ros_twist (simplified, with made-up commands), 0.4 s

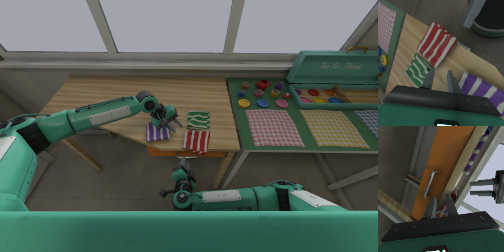R 432 18 731, 93 -2 -36, 31 54 78, 24. L 577 57 807, 4 -52 -85, -31 80 -51, 32. Base. Head 0 52. Camera 130 1 1394, 61 0 -79, 0 -100 0

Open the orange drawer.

right_twist: {linear: {x: 0.018, y: 0.006, z: -0.039}, angular: {x: 0.40, y: 0.12, z: -0.17}}
right_gripper: {position: 0.027}
left_twist: {linear: {x: -0.011, y: 0.049, z: 0.008}, angular: {x: 0.14, y: 0.21, z: 0.56}}
left_gripper: {position: 0.032}
cmd_vel: {linear: {x: 0.000, y: 0.000}, angular: {z: 0.000}}
head: {pan: 0.00, tilt: 0.00}
